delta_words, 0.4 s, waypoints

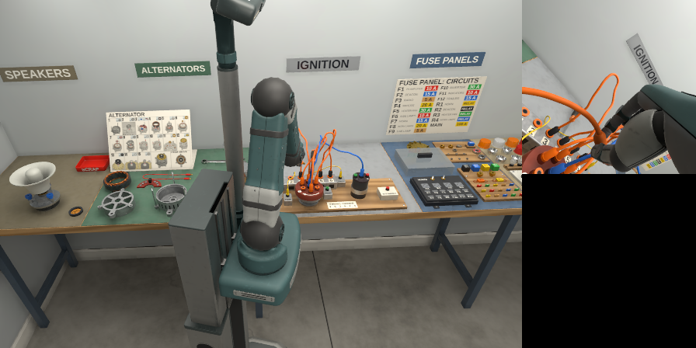R 135 772 1165, 28 89 37, 7 -40 91, 4, tips 16 33 124, 17 58 125, 7 45 63. Base. Camera 1895, -1 58 81, 100 2 0

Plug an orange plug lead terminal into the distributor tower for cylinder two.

R left 1 tipaway 0 close 4t503516495i502485494m500500500 B616508579
